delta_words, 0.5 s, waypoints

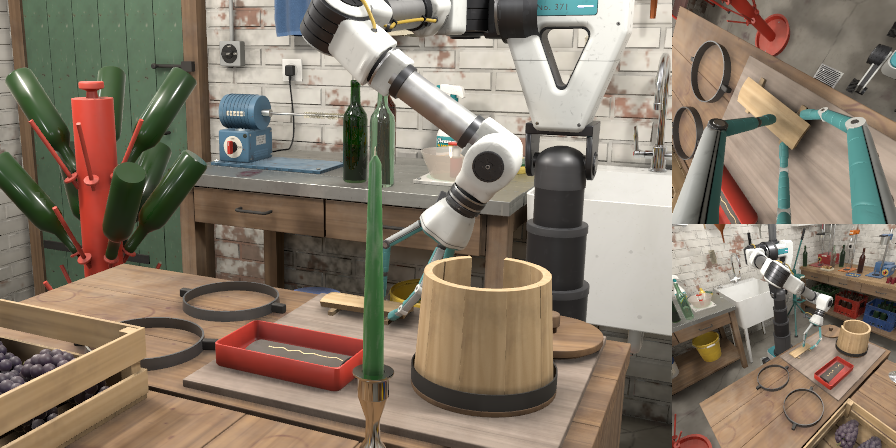R 93 430 1263, -49 84 24, 75 54 -37, 48, tips 0 -21 199, 30 17 200, -31 17 200. Base. Camera 1270, 0 23 97, 100 0 0

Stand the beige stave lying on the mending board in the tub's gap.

R right 0 close 7t500510500i499500500m501500500 B500500500
